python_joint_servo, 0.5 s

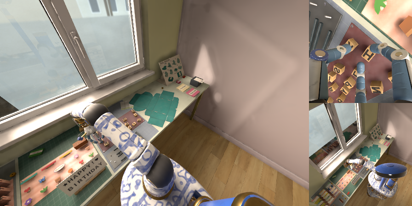R joints -11 61 1 65 2 80 7, 535 114 813, -43 -3 -90, 90 6 -43, 43, tips 0 -29 146, 26 15 147, -25 15 146. Torso joints 508. Base. Head -46 44. Camera -3 92 1537, 50 -52 -69, -72 -69 0
arm.servo_j([-0.193, 1.067, 0.025, 1.128, 0.037, 1.392, 0.128])
arm.gripper.move(0.043)
arm.move_thumb(0.000, -0.029, 0.146)
arm.move_index(0.026, 0.015, 0.147)
arm.move_middle(-0.025, 0.015, 0.146)
torso.move(0.508)
base.move(0.000, 0.000, 0.000)
head.move(-0.803, 0.767)

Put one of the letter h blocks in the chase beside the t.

arm.servo_j([-0.192, 1.104, 0.024, 1.114, 0.037, 1.368, 0.126])
arm.gripper.move(0.037)
arm.move_thumb(0.000, -0.026, 0.146)
arm.move_index(0.022, 0.013, 0.147)
arm.move_middle(-0.022, 0.013, 0.146)
